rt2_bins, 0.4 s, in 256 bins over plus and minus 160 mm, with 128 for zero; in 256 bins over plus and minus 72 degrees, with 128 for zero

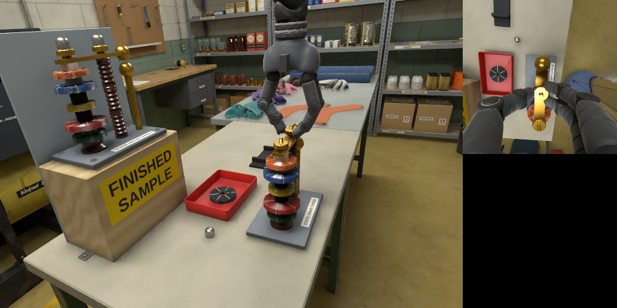R 496 -564 1100, 0 -1 -100, -93 38 0, 17, tips 0 -21 176, 15 18 178, -15 19 178. Base. Camera 560 31 1306, 11 -91 -41, -99 -8 -8

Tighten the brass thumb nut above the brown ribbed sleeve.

0 127 127 127 128 128 55 252 128 128 128 128 128 128 128 128 128 128 128 128
